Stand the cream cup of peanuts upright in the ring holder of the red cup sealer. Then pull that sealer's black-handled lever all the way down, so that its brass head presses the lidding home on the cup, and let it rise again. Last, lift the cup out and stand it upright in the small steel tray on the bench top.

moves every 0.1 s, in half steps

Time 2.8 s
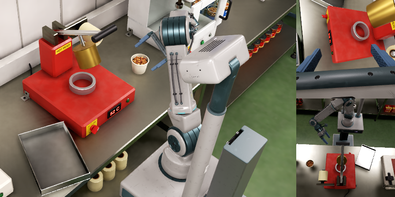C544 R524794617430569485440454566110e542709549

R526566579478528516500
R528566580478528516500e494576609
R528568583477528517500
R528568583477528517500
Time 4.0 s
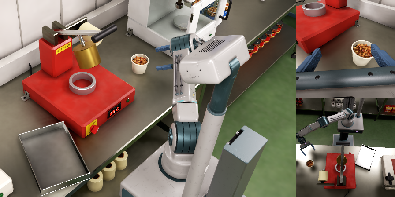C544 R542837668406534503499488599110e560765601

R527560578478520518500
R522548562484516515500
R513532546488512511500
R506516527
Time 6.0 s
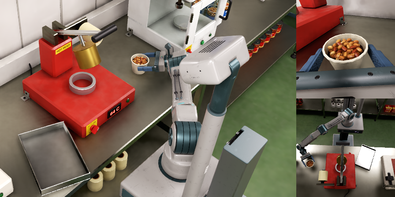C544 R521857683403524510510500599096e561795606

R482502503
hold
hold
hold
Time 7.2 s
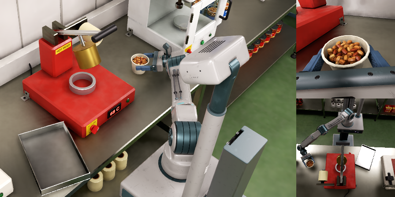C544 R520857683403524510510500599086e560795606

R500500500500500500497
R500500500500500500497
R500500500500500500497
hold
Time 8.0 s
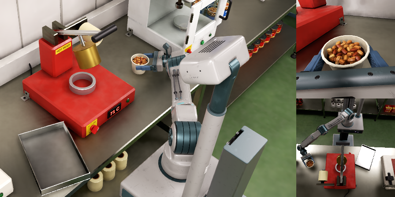C544 R520857683403524510510500599084e560795606

R508464497
R508440488500498500500
R503430473500496500500e480422493
R489426458500494500500e468410488
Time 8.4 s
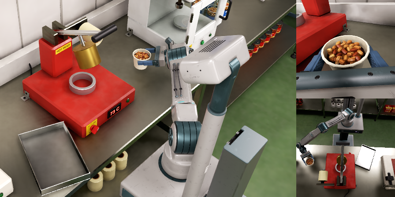C544 R521845680403524509509500600084e558783605

R477428442500490500500e461408481
R466430427500486500500
R461430417500484500500
R455436409500482500500
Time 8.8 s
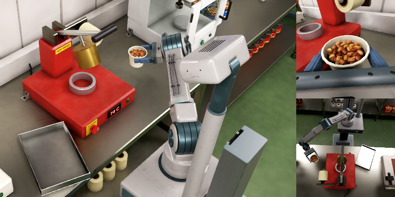C544 R514831665403524500500500600084e550764600

R453444405500478500500
R452458404500474500500e457444467
R452474404500472500500
R444488403500470500500e472464475
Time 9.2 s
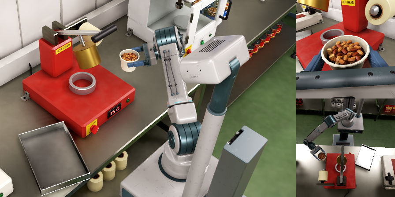C544 R504823645404524484483500599084e542751593

R439498403500468500500e482470478
R430502407500470500500e470478479
R424506411500474500500
R420506421500478500500
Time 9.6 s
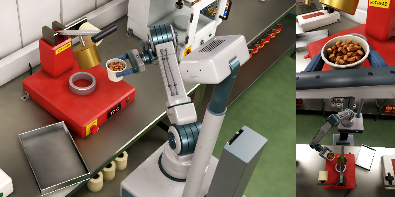C544 R490824627409524466464500593084e535745588

R428506434500482500500
R443506453500488500500
R461504468500492500500
R481502486
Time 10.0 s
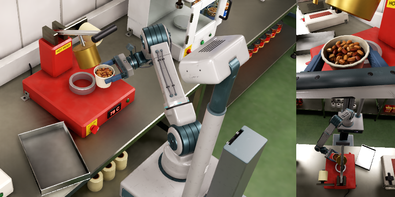C544 R479825618412524458457500590084e529744585

hold
hold
R485500502
R468500506
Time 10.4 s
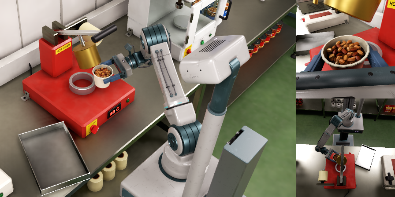C544 R477825618412524458457500590084e528744584

R450500509
R440500514e471516496
R434500514
R434502511
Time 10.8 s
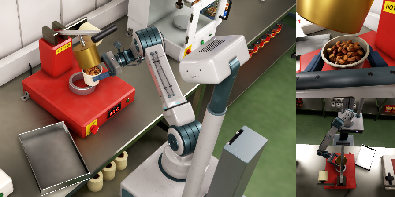C544 R464825620413524458457500590084e523747584

R443504511
R452510509
R468522506
R483534504
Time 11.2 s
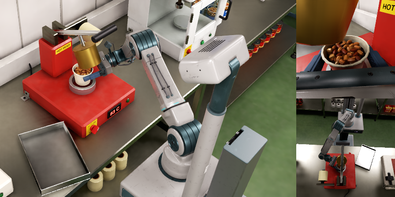C544 R455829622413524458457500590084e520752584

R495538503
R499534501
R500530500
R500522500
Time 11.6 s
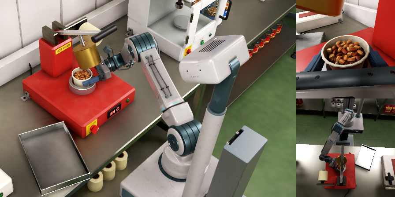C544 R455836622412524458457500590084e519757587

R501514501
hold
hold
R500500500500500500500
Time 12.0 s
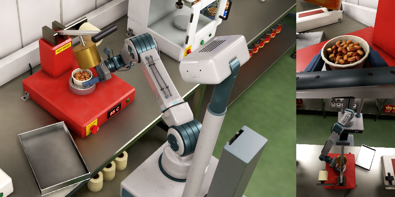C544 R455836622412524458457500590084e519758587

hold
hold
hold
hold
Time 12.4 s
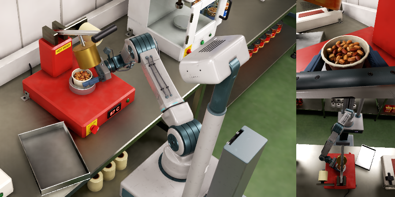C544 R455836622412524458457500590084e519758587

hold
hold
hold
R500500500500500500522
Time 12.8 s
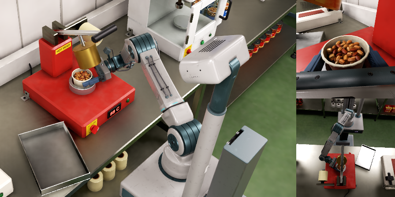C544 R455836622412524458457500590084e519758587

hold
hold
hold
hold
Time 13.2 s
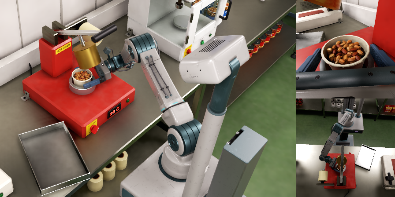C544 R455836622412524458457500590106e519758587

hold
R517500507
R538500517
R563496529
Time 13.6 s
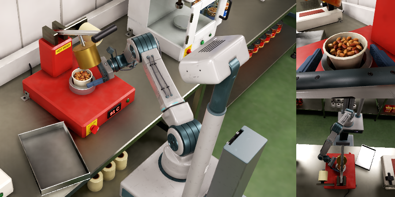C544 R460836624412524458457500590106e521758588

R574490534501500499500
R577478531504500501500
R574466522512498505500
R563448507519498509500
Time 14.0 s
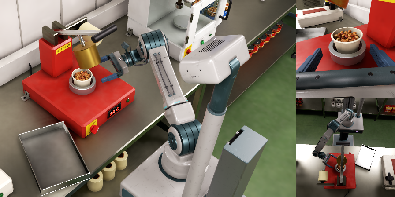C544 R475831630412525459457494590106e529756591

R552432495526498510500e521438476
R546416484530498511500
R541410478533498511500
R541408478535498512500
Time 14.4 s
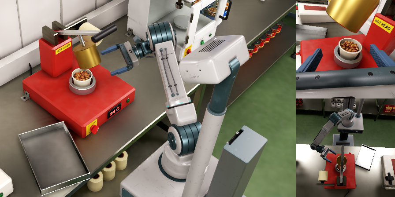C544 R485814627410526464457471586106e534741584

R538408478536496513500
R534408477538496512500
R532408475536496511500
R530406475536496511500e523436438
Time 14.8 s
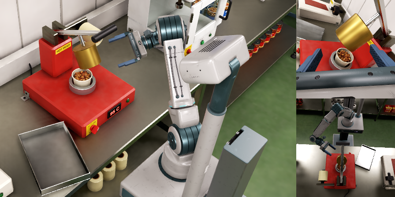C544 R492794622409528469459446573106e540725573

R528406477536496511500
R524408476536496508500
R524408473536496508500
R521406473537496509500
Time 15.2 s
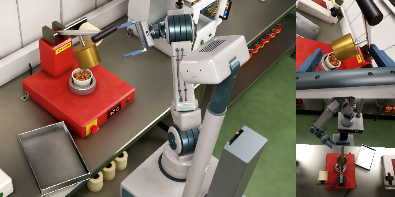C544 R497775617408530475461426555106e546713559

R517408475536496508500
R510416474533496508500
R501428474529496507492
R486450477523496504500
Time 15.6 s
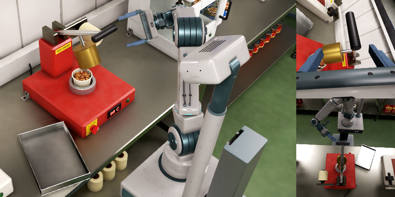C544 R499758612407530479464414536098e551705545

R469470481517498502483
R446492482510498501500
R434508481504498501491
R434518484501500501500
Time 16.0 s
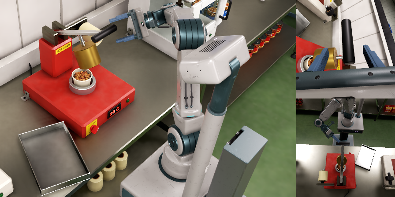C544 R487758608407531480464411530075e551703540

R444518488501500501495
R457514491
R467512492
R480508496
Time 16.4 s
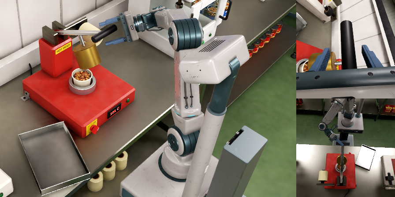C544 R479761606407531480464411529070e548704540

hold
hold
R501498501500502500460
R501498501500500500460
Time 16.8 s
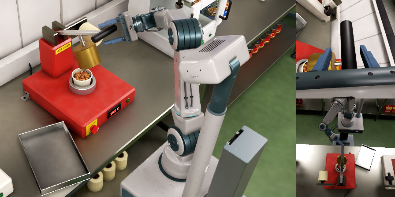C544 R479760606407531481465411529046e548704540

R501500499500500500460
R501502499499500499467
hold
hold
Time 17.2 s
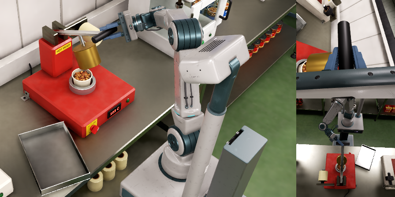C544 R478760606407531480465411529028e548704540

hold
hold
hold
hold
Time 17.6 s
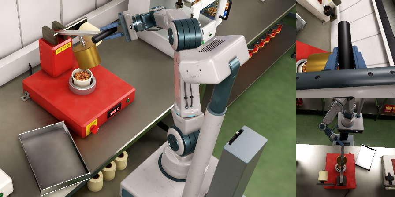C544 R478760606407531480465411529028e548704540

hold
hold
hold
hold
hold
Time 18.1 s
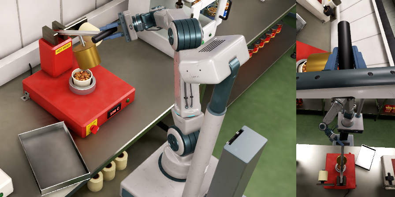C544 R478760606407531480465411529028e548704540

hold
hold
hold
hold
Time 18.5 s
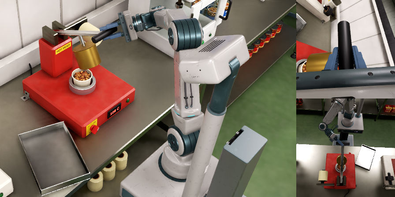C544 R478760606407531480465411529028e548704540

hold
hold
hold
hold
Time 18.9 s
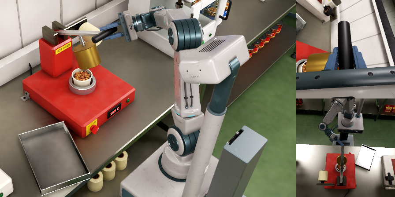C544 R478760606407531480465411529028e548704540

hold
hold
hold
hold
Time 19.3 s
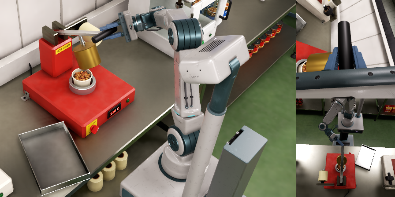C544 R478760606407531480465411529028e548704540

hold
hold
hold
hold
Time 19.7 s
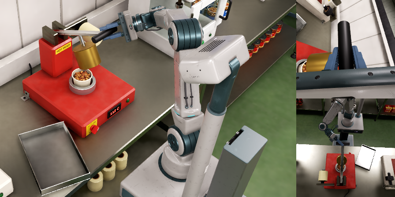C544 R478760606407531480465411529028e548704540

hold
hold
hold
hold
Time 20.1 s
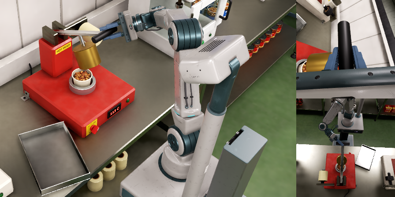C544 R478760606407531480465411529028e548704540

hold
hold
hold
hold
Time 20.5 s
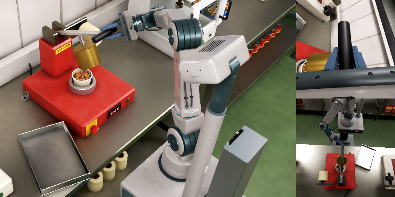C544 R478760606407531480465411529028e548704540

hold
hold
hold
hold
